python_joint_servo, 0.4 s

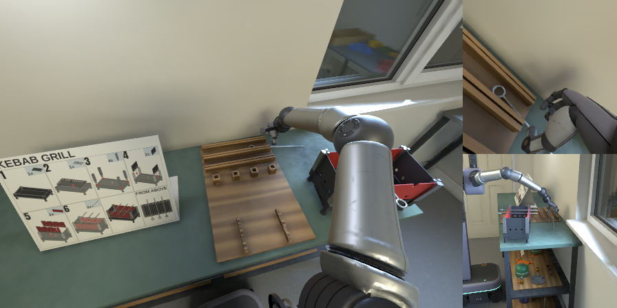R joints 114 40 21 63 -54 -26 19, 626 -372 66, -7 2 -100, 97 -23 -7, 22, tips 14 15 91, 14 62 92, 6 36 62, -8 34 55. Torso joints 799. Base. Head -18 48. Camera 126 -28 620, 64 -21 -74, -31 -95 0
arm.servo_j([1.988, 0.695, 0.368, 1.094, -0.948, -0.447, 0.336])
arm.gripper.move(0.022)
arm.move_thumb(0.014, 0.015, 0.091)
arm.move_index(0.014, 0.062, 0.092)
arm.move_middle(0.006, 0.036, 0.062)
arm.move_ring(-0.008, 0.034, 0.055)
torso.move(0.799)
base.move(0.000, 0.000, 0.000)
head.move(-0.315, 0.838)

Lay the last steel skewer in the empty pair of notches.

arm.servo_j([1.911, 0.697, 0.338, 1.065, -0.957, -0.304, 0.375])
arm.gripper.move(0.014)
arm.move_thumb(0.014, 0.020, 0.090)
arm.move_index(0.014, 0.054, 0.092)
arm.move_middle(0.006, 0.036, 0.063)
arm.move_ring(-0.008, 0.034, 0.056)
